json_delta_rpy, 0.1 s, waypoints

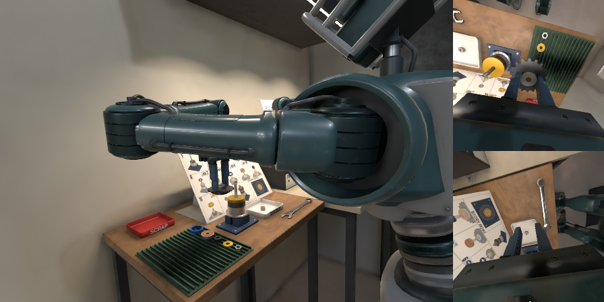R 410 -238 1070, -1 -1 -100, -100 0 1, 28. L 416 110 1050, 0 -1 -100, -1 100 -1, 31. Base. Camera -59 558 1227, 70 -71 -13, -72 -70 -6

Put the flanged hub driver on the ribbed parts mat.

{"right": {"position": {"x": 0.6, "y": -0.5, "z": -0.6}, "rotation": {"roll": 0.0, "pitch": -0.1, "yaw": 0.0}}, "left": {"position": {"x": -20.1, "y": 78.1, "z": -50.0}, "rotation": {"roll": 0.2, "pitch": 0.1, "yaw": 0.0}, "grip": 0.19}, "base": {"forward": 0.0, "left": -0.1, "turn_left": 0.0}}
